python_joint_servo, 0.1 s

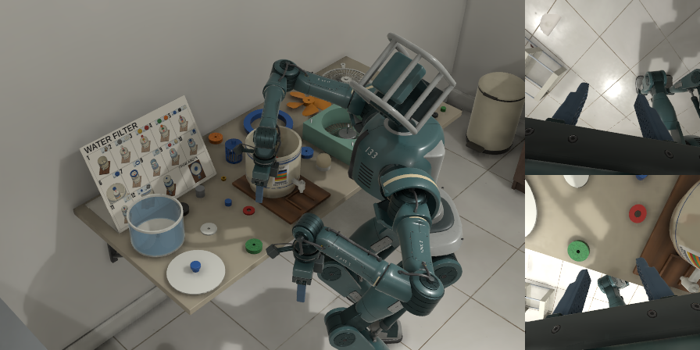R joints 104 20 -98 101 -80 85 -86, 425 -28 883, 5 -2 -100, -26 -97 0, 64. L joints 95 87 -77 119 99 -105 18, 340 397 926, 1 0 -100, -26 -97 0, 64. Torso joints 270. Base. Camera 513 1569 2297, -4 -76 -64, -100 5 0
right.servo_j([1.822, 0.344, -1.717, 1.757, -1.402, 1.478, -1.493])
right.gripper.move(0.064)
left.servo_j([1.653, 1.523, -1.346, 2.073, 1.724, -1.826, 0.307])
left.gripper.move(0.064)
torso.move(0.270)
base.move(0.000, 0.000, 0.000)

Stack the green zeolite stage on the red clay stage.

right.servo_j([1.740, 0.227, -1.747, 1.634, -1.448, 1.427, -1.497])
